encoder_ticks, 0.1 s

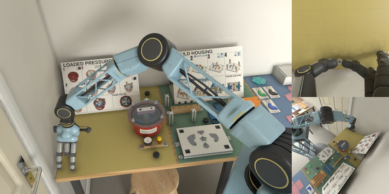R joints 19 70 42 76 -51 45 -90, 899 97 19, 13 10 -99, -57 82 0, 11, tips 0 -20 158, 30 112 167, 0 14 160, -30 101 173. Torso joints 559. Camera 137 536 974, 43 -64 -64, -85 -53 -4
2260,2843,2529,2907,1467,2555,1025,11,0,-20,158,30,112,167,0,14,160,-30,101,173,559

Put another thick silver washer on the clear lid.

2263,2825,2533,2917,1473,2562,1025,0,0,-17,156,30,108,170,0,11,159,-30,105,171,559
